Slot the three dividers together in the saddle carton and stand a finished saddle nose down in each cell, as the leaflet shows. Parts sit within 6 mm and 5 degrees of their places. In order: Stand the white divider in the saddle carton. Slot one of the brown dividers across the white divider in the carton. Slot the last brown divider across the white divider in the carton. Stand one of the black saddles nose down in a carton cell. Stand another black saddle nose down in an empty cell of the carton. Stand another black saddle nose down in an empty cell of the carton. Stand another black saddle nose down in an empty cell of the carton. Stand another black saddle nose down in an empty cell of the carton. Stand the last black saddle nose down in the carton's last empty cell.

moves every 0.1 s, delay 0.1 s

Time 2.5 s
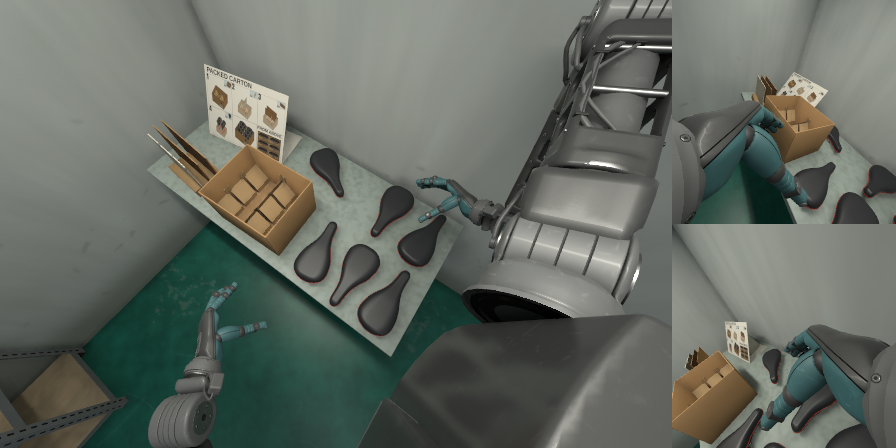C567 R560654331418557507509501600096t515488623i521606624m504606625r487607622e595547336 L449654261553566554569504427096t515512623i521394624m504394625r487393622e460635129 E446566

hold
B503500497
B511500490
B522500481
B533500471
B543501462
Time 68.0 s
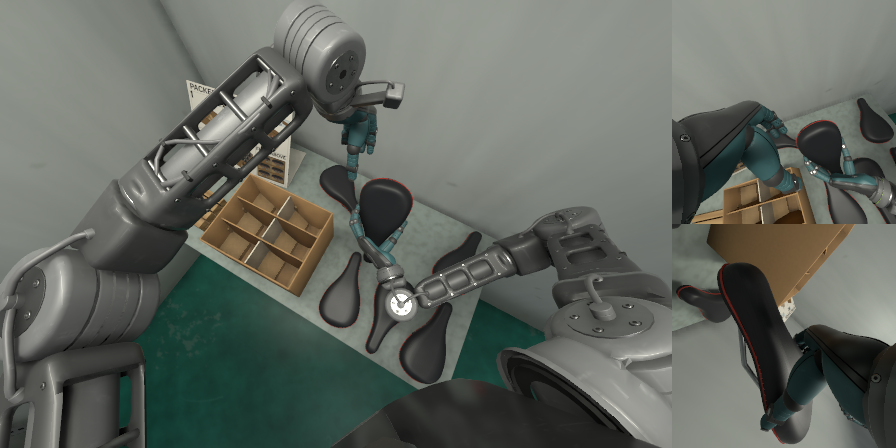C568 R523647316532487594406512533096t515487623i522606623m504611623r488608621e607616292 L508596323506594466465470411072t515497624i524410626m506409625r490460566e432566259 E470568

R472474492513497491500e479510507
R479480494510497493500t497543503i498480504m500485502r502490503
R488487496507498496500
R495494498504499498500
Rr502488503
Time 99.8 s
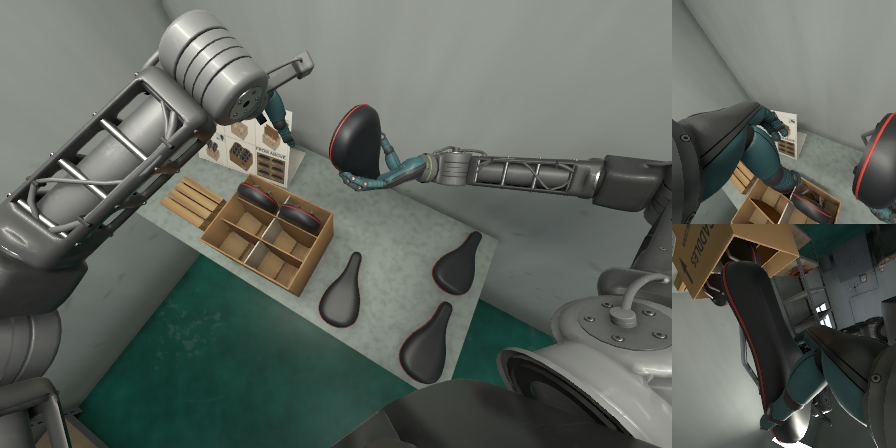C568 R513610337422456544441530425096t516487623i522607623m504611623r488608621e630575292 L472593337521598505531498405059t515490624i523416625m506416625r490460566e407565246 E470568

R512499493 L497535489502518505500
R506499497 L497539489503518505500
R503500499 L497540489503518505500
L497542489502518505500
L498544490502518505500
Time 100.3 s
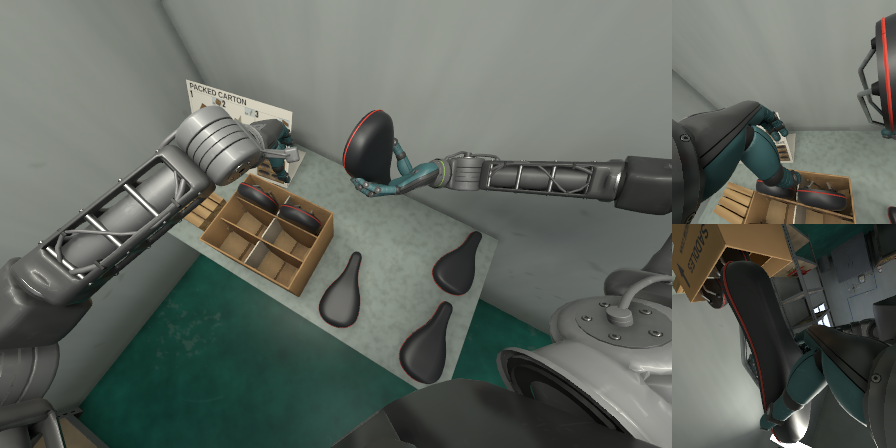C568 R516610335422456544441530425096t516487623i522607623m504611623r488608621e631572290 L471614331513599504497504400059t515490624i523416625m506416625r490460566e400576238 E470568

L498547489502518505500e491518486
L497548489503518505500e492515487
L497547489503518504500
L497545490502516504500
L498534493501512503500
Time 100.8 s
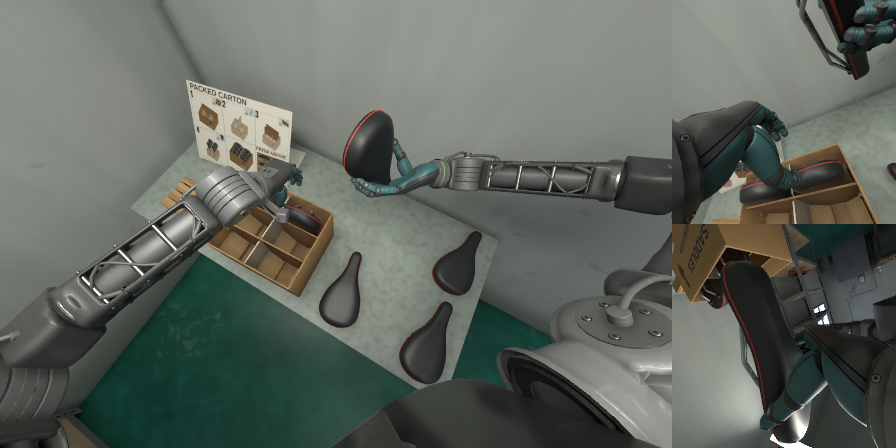C568 R516610335422456544441530425096t516487623i522607623m504611623r488608621e631572290 L469641324506600505463507407059t515490624i523416625m506416625r490460566e397586232 E470568

L499521496501507502500
Rt498542503i497479504m501487501r501487503 L499510498501504501500
hold
L500501500
hold
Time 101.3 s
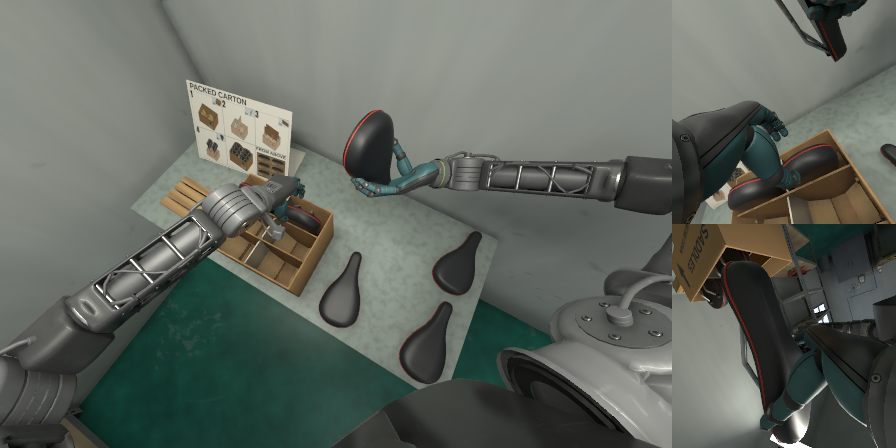C568 R516610335422456544441530425096t516487623i521607623m504611623r487608621e631572290 L469645323505600506458507410059t515490624i523416625m506416625r490460566e396588231 E470568

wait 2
L501505502
L502512503499501501500
L503520505499502502500
L503525506499503502500
L502527505
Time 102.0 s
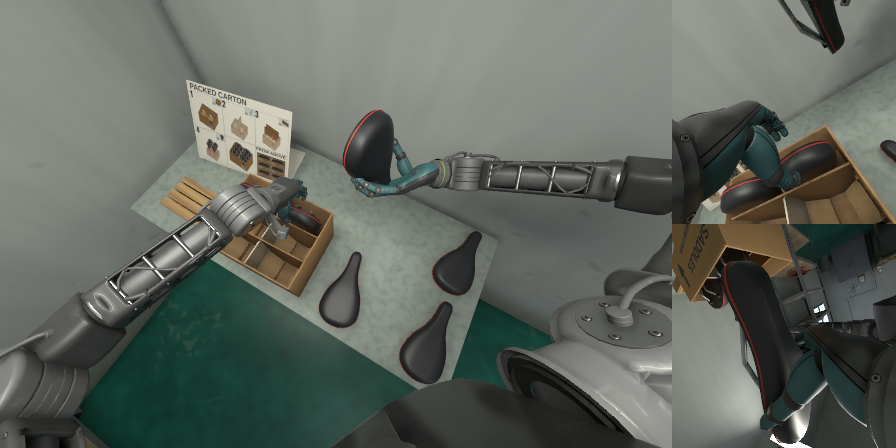C568 R516610335422456544441530425096t516487623i521607623m504611623r487608621e631572290 L470652325503600504455505411059t515490624i523416625m506416625r490460566e400591233 E470568

L502525504500502501500e507508504
L501524502e506507503
L500520501
L500516500
L500511500
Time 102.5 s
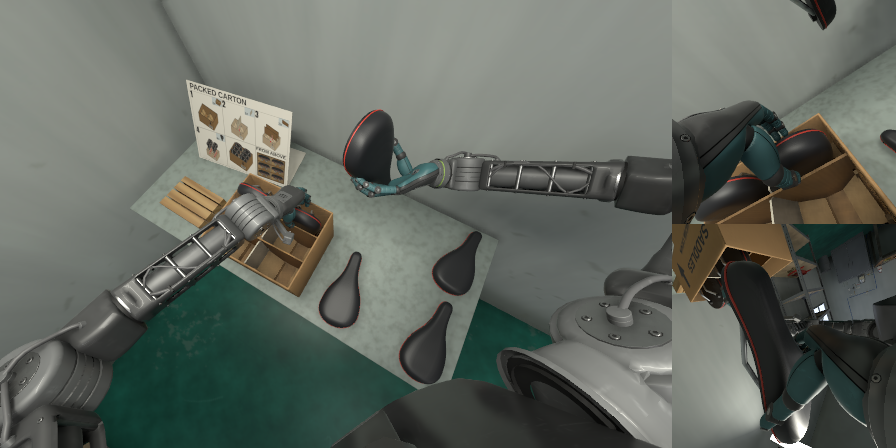C568 R516610335422456544441530425096t516487623i521607623m504611623r487608621e631572290 L470664326502600504454505411059t515490624i523416625m506416625r490460566e403595234 E470568

L500505500
Rt497541503r503487503
hold
hold
Lt500494500i500505500m500505500
L500499500
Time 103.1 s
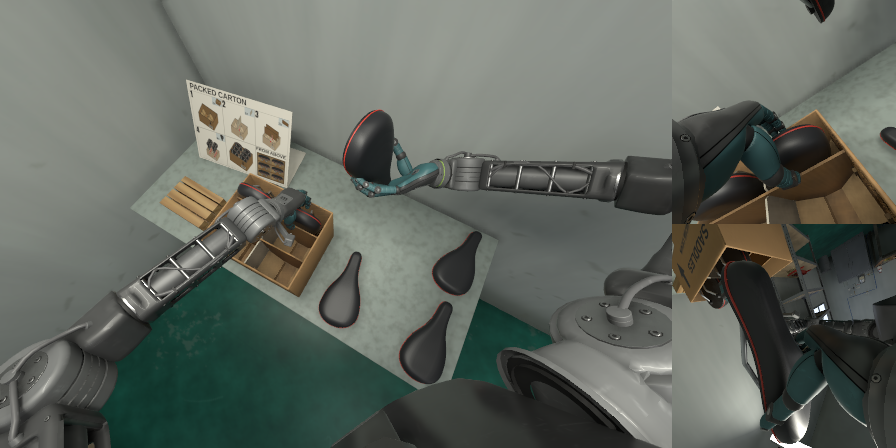C568 R516610335422456544441530425096t516487623i521607623m504611623r488608621e631572290 L470665326502600504454505411058t515490624i523417625m506417625r490460566e403596234 E470568

L500498500i500505500m500505500
Lt500496500i500505500m500505500
L500498501t500496500i500505500m500505500
Li500505500m500505500
L501498501t500496500i500505500m500505500
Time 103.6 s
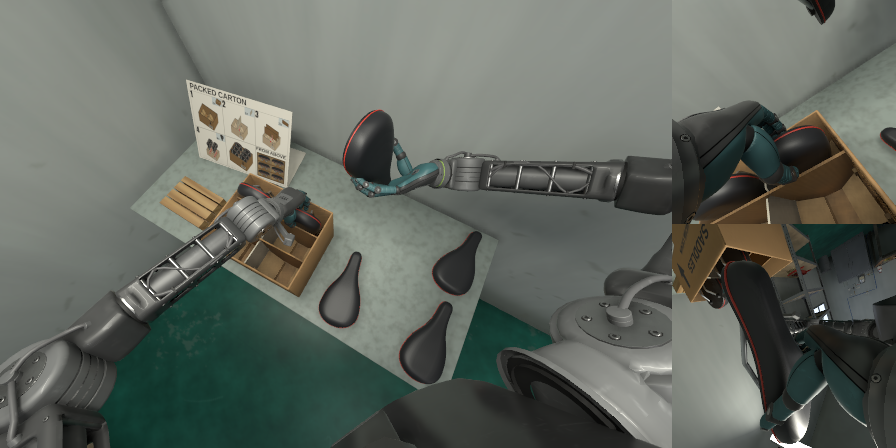C568 R516610335422456544441530425096t516487623i521607623m504611623r488608621e631572290 L470664326502600504454505411042t515482624i523425625m506425625r490460566e403596234 E470568

Lt500496500i500505500m500505500
L500498500t500496500i500505500m500505500
L500498500t500496500i500505500m500505500
L500498500t500501500i500501500m500505500
Lt500501500m500505500
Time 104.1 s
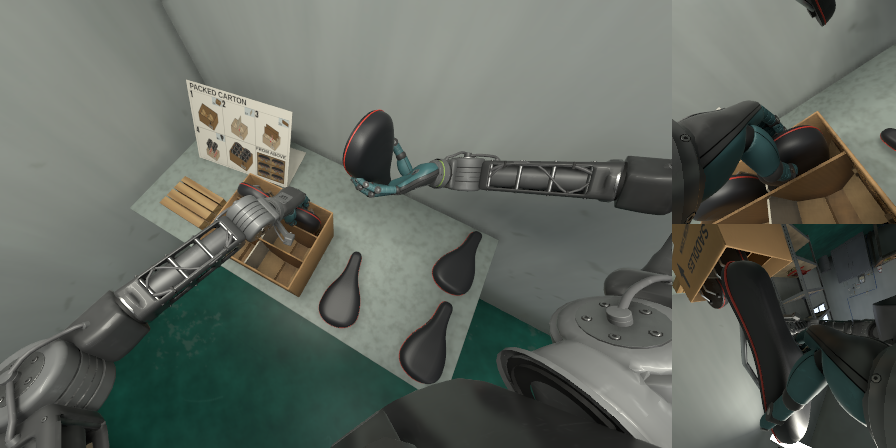C568 R516610335422456544441530425096t516487623i521607623m504611623r488608621e631572290 L470664326502600504454505411033t515480625i524431626m506432626r490460566e403595234 E470568

L500498500t500495499i500503499m500501499
L500497500t500488498i500505499m500502499r500500498
L500497501t501482497i499508499m500504498r500500497
L500497501i499508498m500506497
L500497501i499509498m499508497r500500497
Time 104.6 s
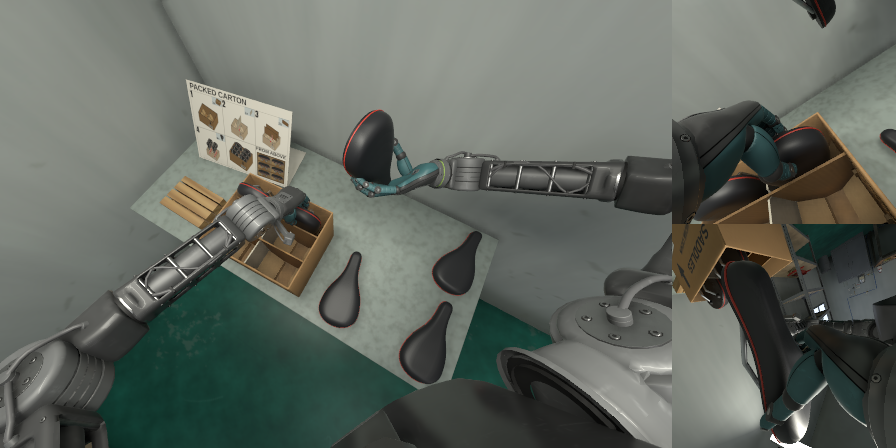C568 R516610335422456544441530425096t516487623i521607623m504611623r488608621e631572290 L470663326502600504454505411031t515478624i524432626m507433625r490460563e403595234 E470568

L500497500r500500497
Li499509498
Lt502484497r500500497
hold
hold
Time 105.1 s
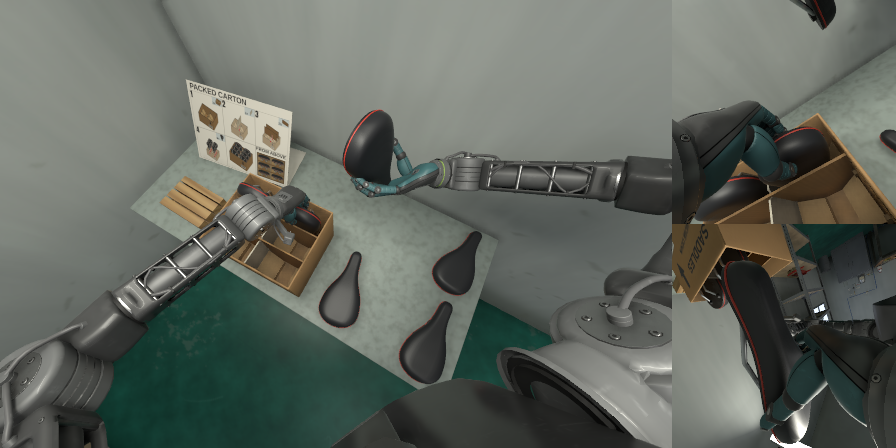C568 R516610335422456544441530425096t516487623i521607623m504611623r488608621e631572290 L470662326502600504454505411031t515478625i524432626m506433625r490459559e402595234 E470568

L500498500501501500500r500499498
L501497500501503501500
L502498499501504501500
Ri498479504m500487502r502486503 L502498499501504501500r500499498
L502498498501504502500
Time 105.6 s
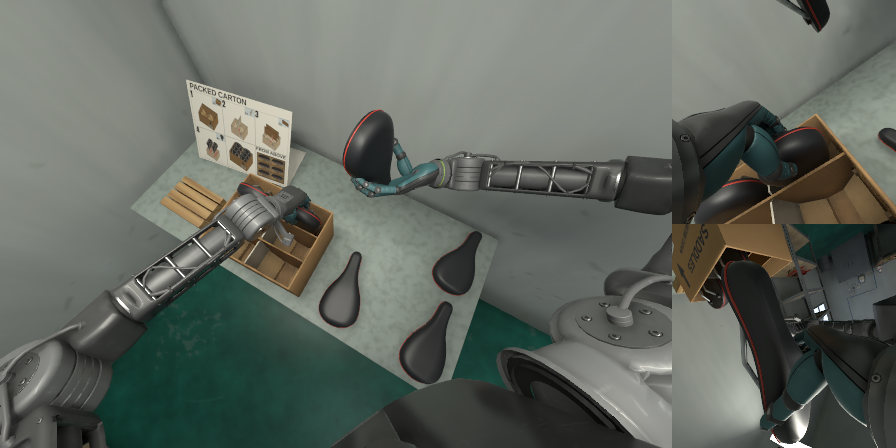C568 R516610335422456544441530425096t516487623i521607623m504611623r488608621e631572290 L471662325501600506450505414031t515478625i524432626m506433625r490458557e402594234 E470568

L502499499501504502500
hold
L500499500
hold
hold
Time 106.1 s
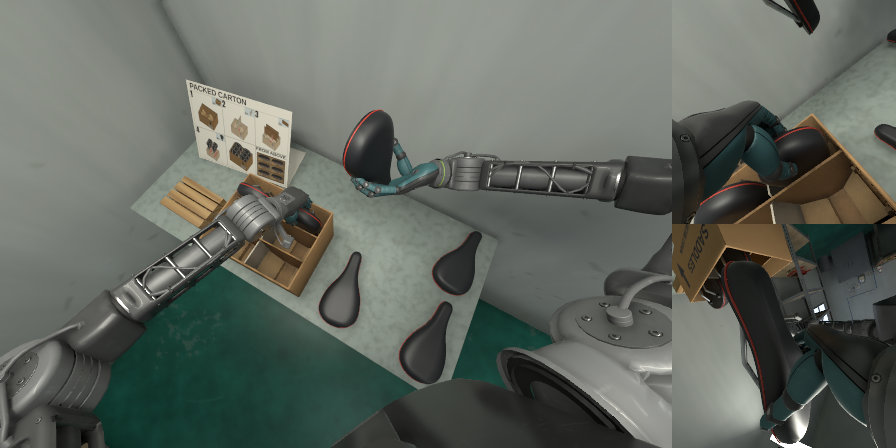C568 R516610335422456544441530425096t516487623i522607623m504611623r488608621e631572290 L471662325500600506446505416031t515478625i524432626m506433625r490458556e402594234 E470568

hold
L500500501
L500501501
L500501500
L500500500
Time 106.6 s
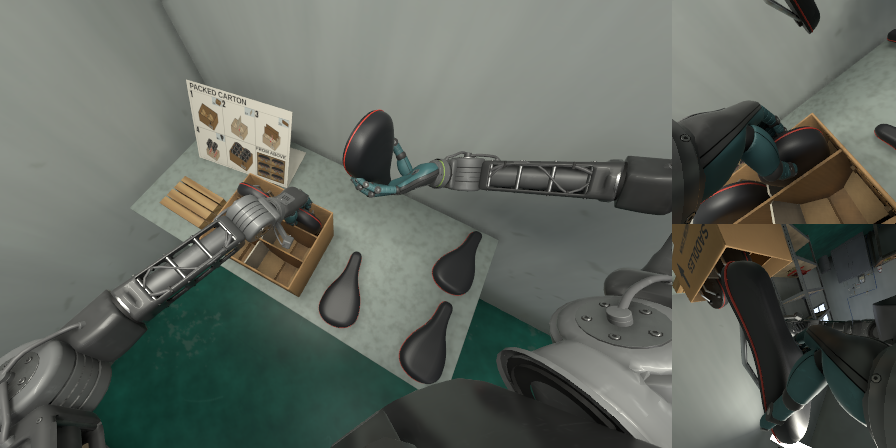C568 R516610335422456544441530425096t516487623i522607623m504611623r488608621e631572290 L471662325500600506446505416031t515478625i524432626m506433625r490458556e402594234 E470568

hold
hold
L500501501t501492499i499505499m500504499
Lt500499500i500501500m500501500
Lt500502500i500498500m500498500
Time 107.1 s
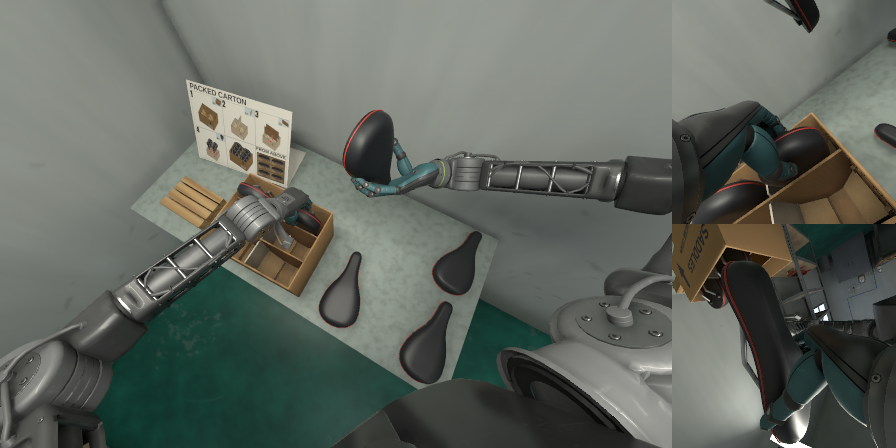C568 R516610335422456544441530425096t516487623i522607623m504611623r488608621e631572290 L471663325500600506447505416032t515479625i523432626m506433626r490458556e402594234 E470568

L500500500t500504500i500496500m500496500
Rt496540503r502485503 Lt500509499i500488499m500488499r500501503
L500499500t500520499i500478499m500478499r500501505
L500494500t500516500i500482500m500481500r500501506
L500487500t500509500r500501506
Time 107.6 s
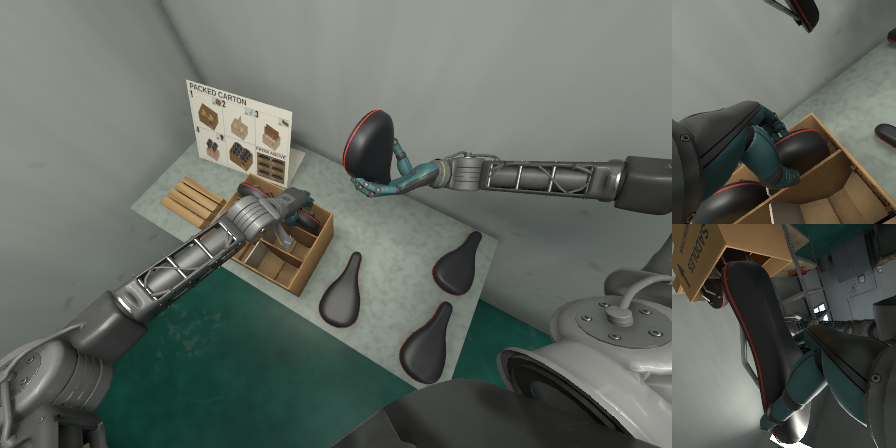C568 R516610335422456544441530425096t516487623i522606623m504611623r488608621e631572290 L472662325500600506447505416069t515497625i524412625m506413625r490459560e402594234 E470568

L500477500t500501500r500501505
L500470500e494484501
L500466500r500500502e494481502
L500467500e495482502
L500475500
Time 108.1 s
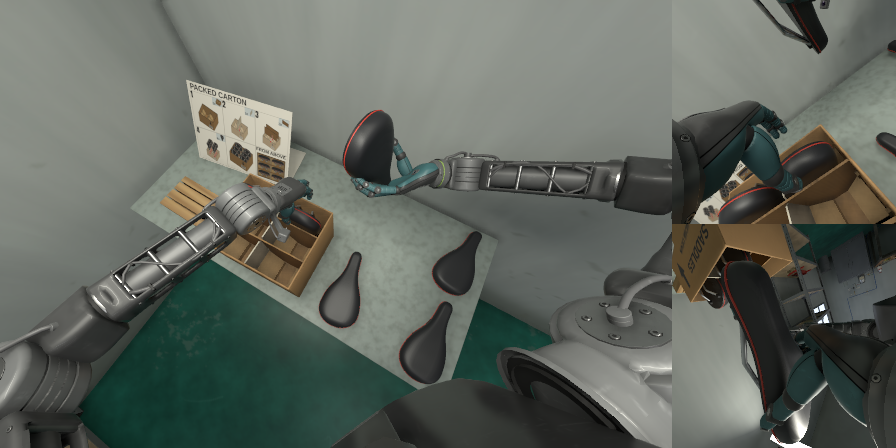C568 R516611335422456544441530425096t516487623i522606623m504611623r488608621e631572290 L472647325500600507446505416073t515498624i524409626m506409625r490460566e399587234 E470568

L500484500
L500492500
hold
hold
hold
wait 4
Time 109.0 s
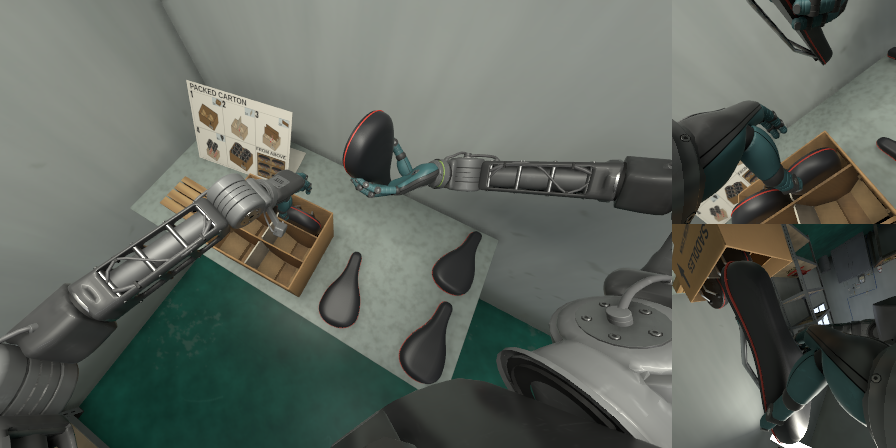C568 R516611335422456544441530425096t516487623i522606623m504611623r488608621e631572290 L471643325500600506447505416073t515498624i524409626m506409625r490460566e399585234 E470568

R495499503 L498496499500497499500
R490499506 L494490498499494498500
R481499510 L487482496498490497500
R475499514 L483474494498486496500
R470499518 L480470493498483495500
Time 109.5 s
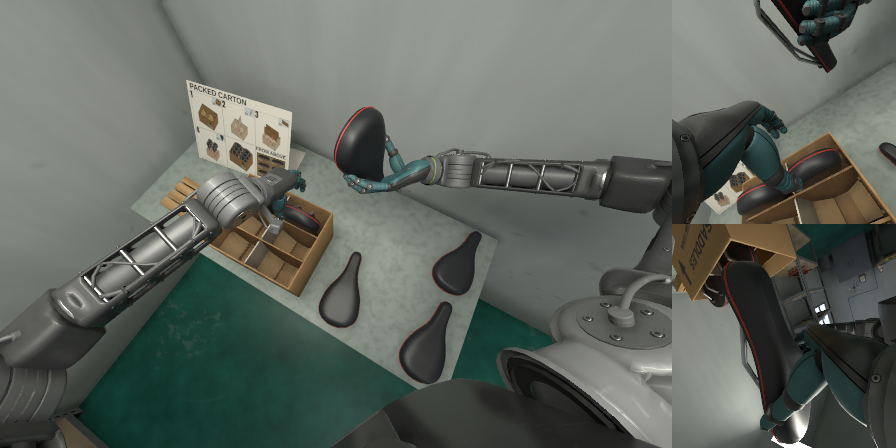C568 R509611339422456543441530425096t516487623i522606623m504611623r488608621e628578294 L467636323503600504459505409073t515498624i524409626m506409625r490460566e395583231 E470568

R468499519e480521517 L480468493498482495500
R467499519e478518518 L483468495498482495500
R468499519 L487468497498482495500
R470500518 L490468500497482494500e496485498
R472500516 L492468503497482494500
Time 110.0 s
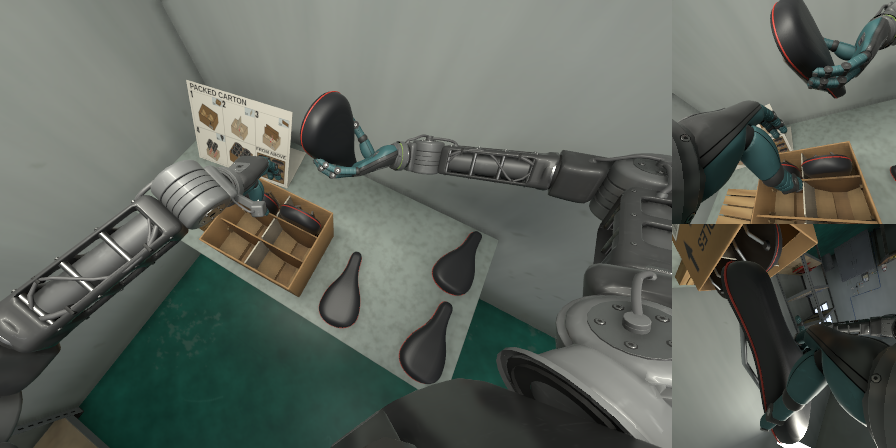C568 R492611349422455543441530425096t516487623i522606623m504611623r488608621e616588302 L459619321512599503492504400073t515498624i524409626m506409625r490460566e391577227 E470568

R479499512 L494467505498482495500
R487499508 L497468506498482495500
R494499504 L502468508498482495500
L504469511497482495500
L507468514497482495500e514482519
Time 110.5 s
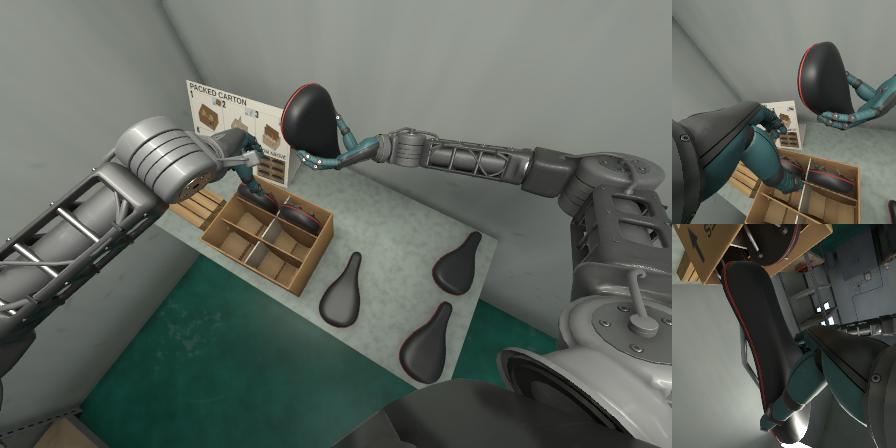C568 R486611353422456543441530425096t516487623i522606623m504611623r488608621e611592306 L458602325520598504525498403073t515498624i524409626m506409625r490460566e394570232 E470568

Re501499500 L509468516497481495500e517480521
L511468518498482495500e521479522
Re501500500 L514468520498482495500e525481524
L518468522498482495500
L521467525498482495500
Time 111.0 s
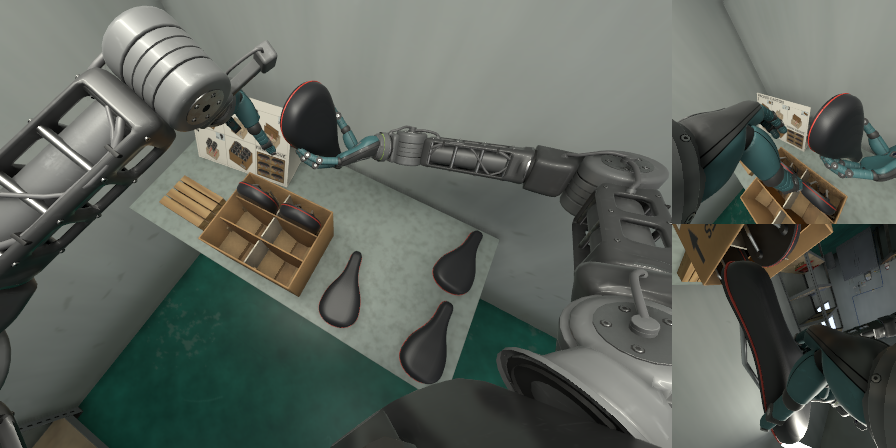C569 R490612351421455543442530424096t516487623i521606623m504611623r488608621e616593306 L470587333528596508556490418073t515498624i524409626m506409625r490460566e412561242 E470568

L521471525498483495500
L520472523498484495500
L516479518499488497500
L511486512499492498500
L505494506500496499500
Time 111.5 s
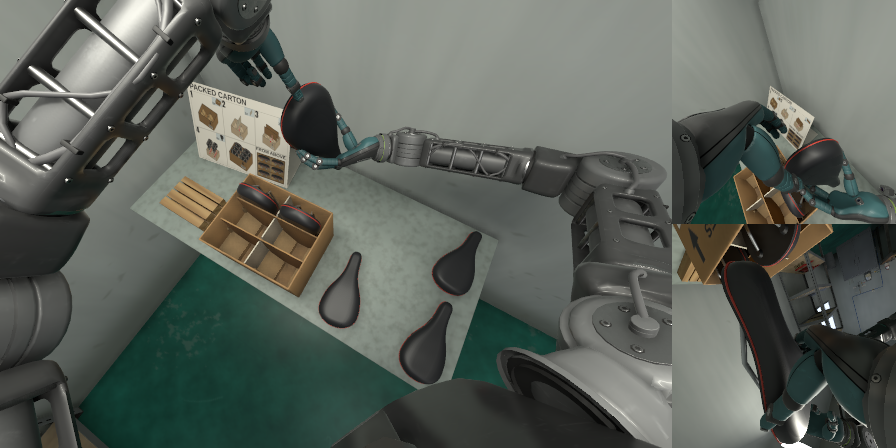C568 R486610353422456544441530425096t516487623i522606623m504611623r488608621e611591305 L475572345532594511573483434073t515498624i524409626m506409625r490460566e424551254 E470568

L501498502
hold
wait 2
L501503502499500500500t500496500i500504500m500505500
L502507504498501500500
L505514507497502501500t500496500i500504500m500505500e508497503
